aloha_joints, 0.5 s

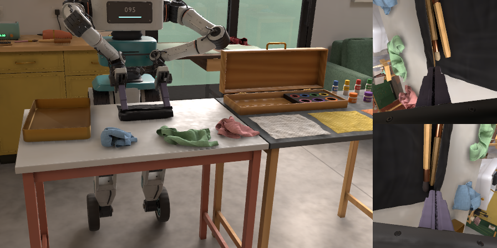R joints 90 2 -138 129 -155 95 58, 382 -64 43, 75 1 -66, 66 -1 75, 2. L joints 75 26 -129 135 7 -99 35, 381 121 44, 75 1 -67, -67 1 -75, 2. Torso joints 387. Base. Camera 2111 -300 618, -90 27 -35, 27 96 3
[1.312, 0.455, -2.247, 2.361, 0.117, -1.735, 0.606, 0.01, 1.564, 0.031, -2.404, 2.257, -2.711, 1.651, 1.008, 0.01, 0.387, 0.000, 0.000, 0.000]

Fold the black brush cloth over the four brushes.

[1.304, 0.462, -2.233, 2.376, 0.152, -1.725, 0.597, 0.02, 1.563, 0.044, -2.388, 2.275, -2.682, 1.627, 0.996, 0.01, 0.387, 0.000, 0.000, 0.000]
